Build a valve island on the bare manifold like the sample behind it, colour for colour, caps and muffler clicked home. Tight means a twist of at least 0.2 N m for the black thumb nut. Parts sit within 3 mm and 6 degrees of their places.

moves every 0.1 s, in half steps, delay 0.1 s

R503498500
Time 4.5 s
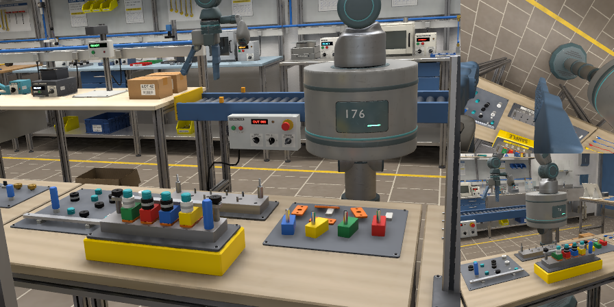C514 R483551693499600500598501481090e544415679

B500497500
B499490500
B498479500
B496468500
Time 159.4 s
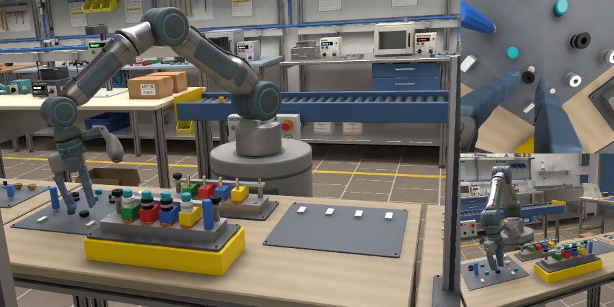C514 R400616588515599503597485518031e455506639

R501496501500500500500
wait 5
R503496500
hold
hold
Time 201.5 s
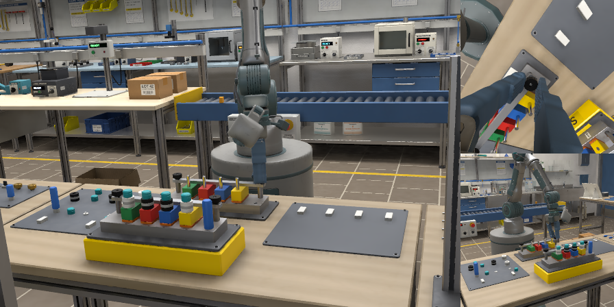C514 R513605583500599484501484401022e516472658

R499498501500516500500
hold
hold
R501498501500502500510
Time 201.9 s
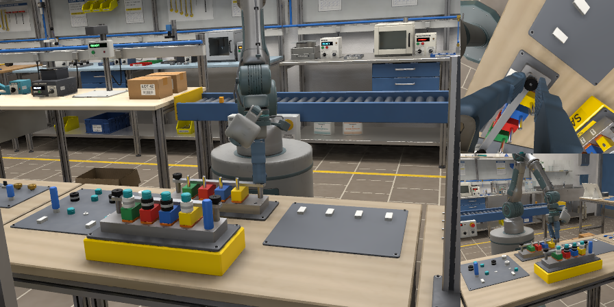C514 R512605583499599485494485401022e516472658

R501498501500502500508
hold
hold
R499494501
R497474503
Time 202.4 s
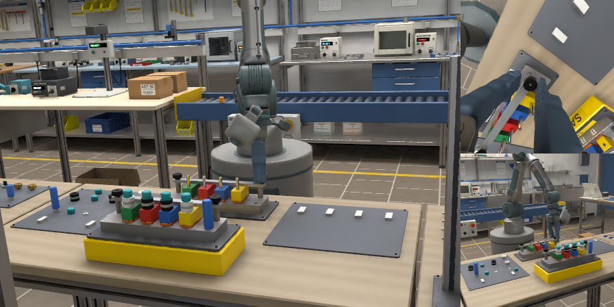C514 R513605583499599485494485401031e516472658

R492454503
R471448511500502500500
R443456521503504500500
R409474534504508498500
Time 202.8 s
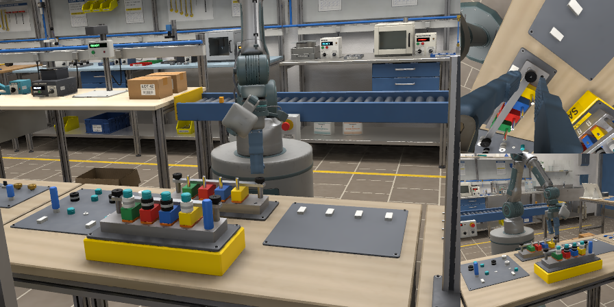C514 R508597584499599485493485401031e515470666

R387490543506512500500
R377498548507512501500
R377498548507512501500
R377498548508512500500
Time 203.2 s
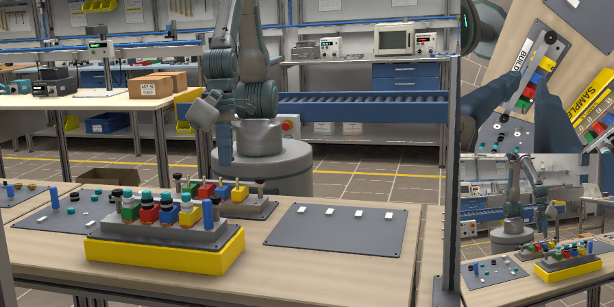C514 R485595593499599489485489402031e509470669

R377500548507512501500
R377500548507514501500
R379500549507514501500
R382502546507512501500
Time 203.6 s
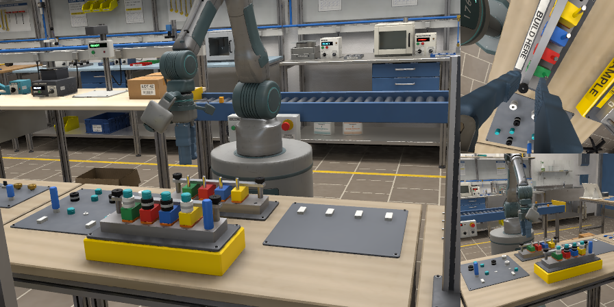C514 R458594602500600494476494403031e500471667

R389508544507510501500
R404524539507510501500
R422544532507510501500
R446562521504506501500
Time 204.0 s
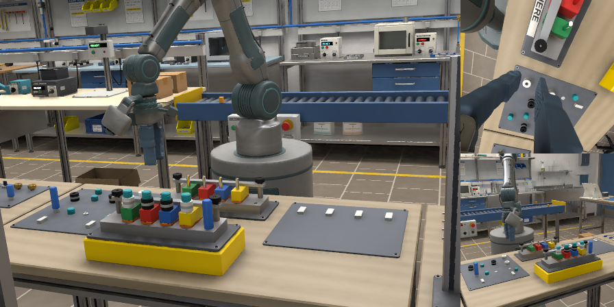C514 R436598611501600498468499405031e488476662

R465572514
R483564509501502501500
R496546504
R501522501500500503500
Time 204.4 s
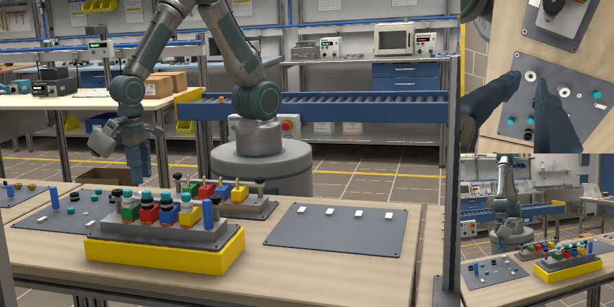C514 R429612613501600500466500406031e479481657

hold
hold
hold
hold
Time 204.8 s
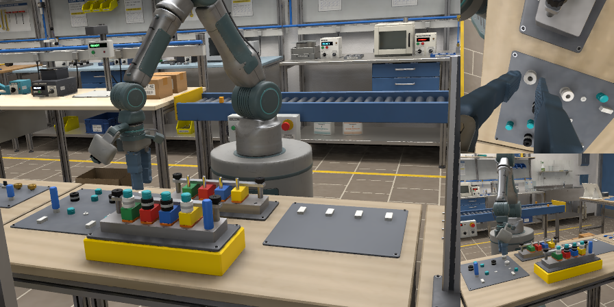C514 R429614613500600500466500406031e479481656

hold
R504498501
hold
R504496501
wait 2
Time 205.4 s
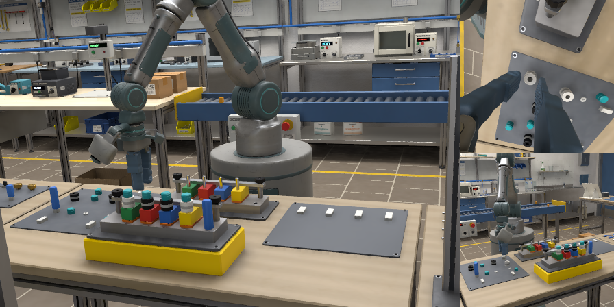C514 R429614613500600500466500406031e479481657

hold
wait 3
R501516501
R501532501
R501536501
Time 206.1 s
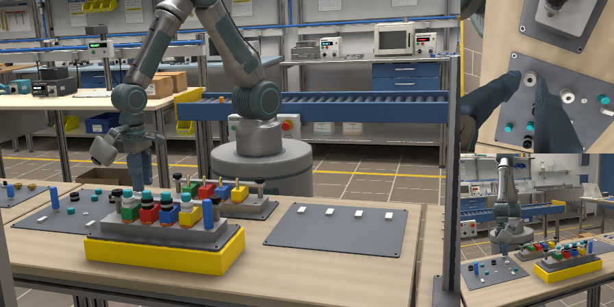C514 R429618613500600500466500406031e477482655

R503526503
R503512503
R503502503
hold
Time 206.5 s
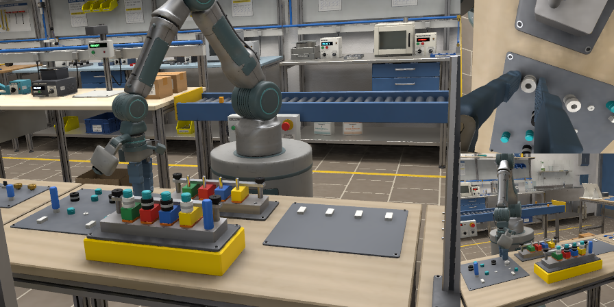C514 R429622614500600500466500406031e475484653

hold
R501498501500500500486
hold
hold
hold
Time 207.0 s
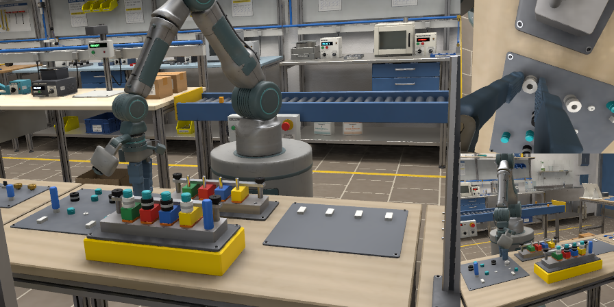C514 R429622614500600500466500406025e475484653

R503492503
R504472501
R506448500
R514420494
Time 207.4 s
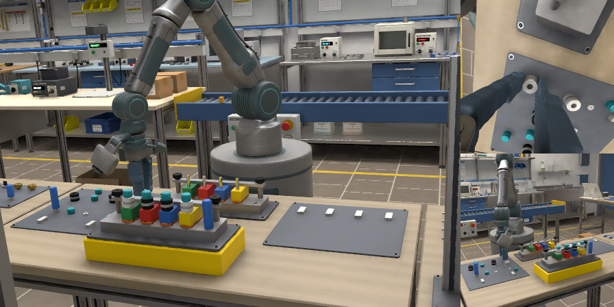C514 R429618614500600500466500406025e478482656

R525406488
R543410480
R557426474
R574444464
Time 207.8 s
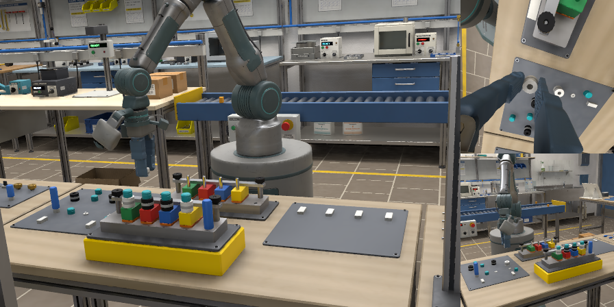C514 R436600610500600500466500406025e490475662

R589460457499500499500
R604478449
R614490444
R618496443499500499500
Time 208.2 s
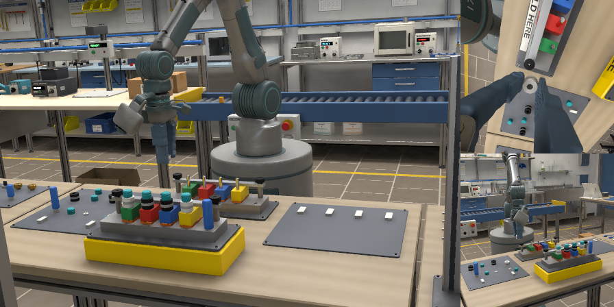C514 R456593600499600500466500406025e500472663

R619498441
R619498441
R616500441499500499500
R605502447
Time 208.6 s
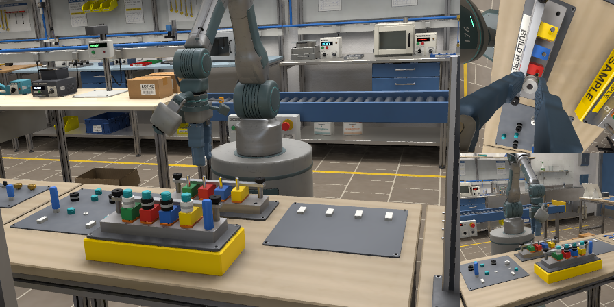C514 R481593588499600500466499406025e508472659

R586508457
R554520474
R528530488
R508522497
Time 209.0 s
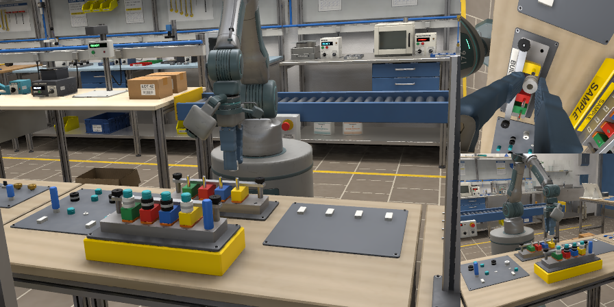C514 R496596580499600500466499406025e511474654

hold
hold
hold
hold
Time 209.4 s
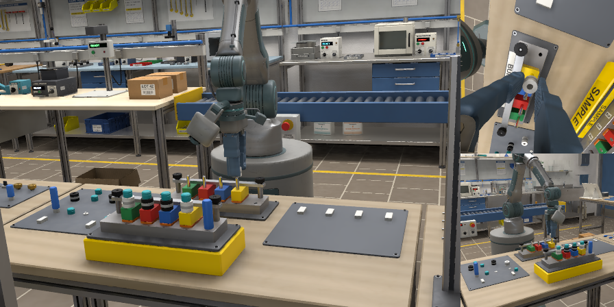C514 R497598579500600499466499406025e511474653

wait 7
R500498503
R500500503497500500500
R501502501
R501506501
R501508501
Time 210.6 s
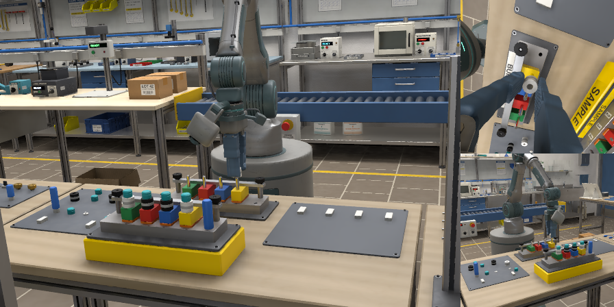C514 R497599579500600498466498406025e511474653

R500510503
R500508503
R500508503
R501508501
